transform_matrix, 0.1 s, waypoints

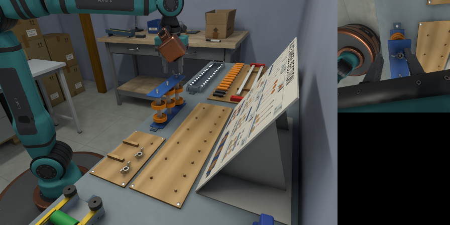R 534 288 141, 0 0 -100, 99 14 0, 46. Camera 869 -405 397, -41 77 -49, 90 43 -6
matrix: -0.142 0.990 -0.003 0.534 0.990 0.142 0.004 0.288 0.004 -0.002 -1.000 0.141; gripper: 0.046

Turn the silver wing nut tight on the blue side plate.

matrix: -0.140 0.990 0.001 0.534 0.990 0.140 0.003 0.269 0.003 0.002 -1.000 0.141
